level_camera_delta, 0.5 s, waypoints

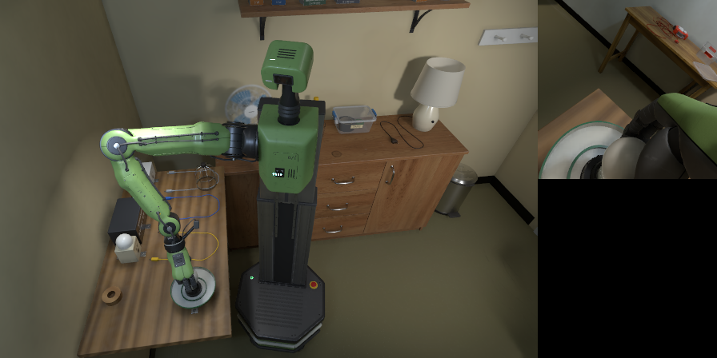R -274 1002 569, -2 99 11, 32 11 -94, 45, tips 12 15 124, 24 76 125, 6 76 124, -10 40 60. Base. Camera 1120, 0 68 73, 100 0 0

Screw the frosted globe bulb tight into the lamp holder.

R502499500500505499508t501496500i500504500m500504500r500500501 B500500500
